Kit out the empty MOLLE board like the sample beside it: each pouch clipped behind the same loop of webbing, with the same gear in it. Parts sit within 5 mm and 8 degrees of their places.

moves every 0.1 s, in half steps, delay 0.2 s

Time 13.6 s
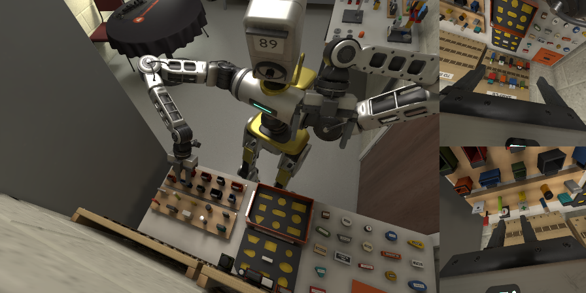C557 R433703334482587454593500464032e416628421 L549629326485585449596500472110e625601341

R465570485e488554485
R485582493
R497576497
R500556500
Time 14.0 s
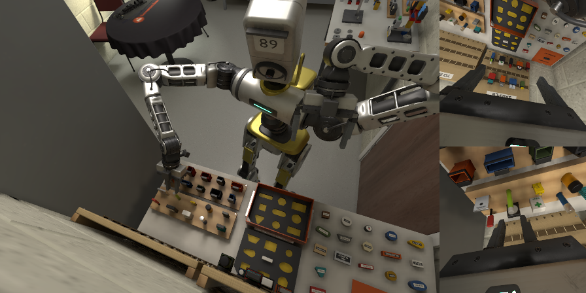C557 R422713329482587454593500464032e414635419 L549629326485585449596500472110e625601341

R501534502
R501516502
hold
hold
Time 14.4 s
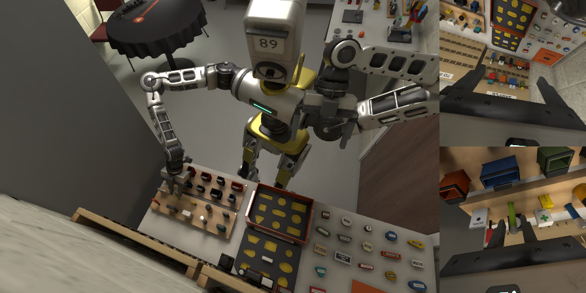C557 R422724329482587454593500464032e414642416 L549629326485585449596500472110e625601341

hold
R500500500500500500477
hold
hold
hold
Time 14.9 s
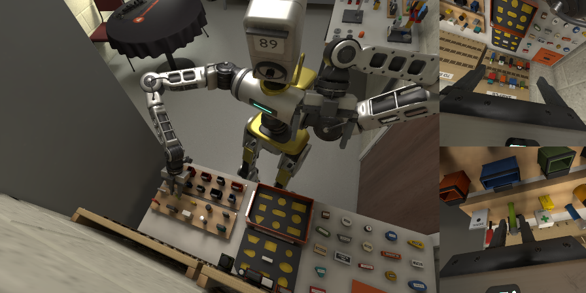C557 R422724329482587453593500464014e413643416 L549629326485585449596500472110e625601341

R500486500
R500460500
R502432499
R504410499
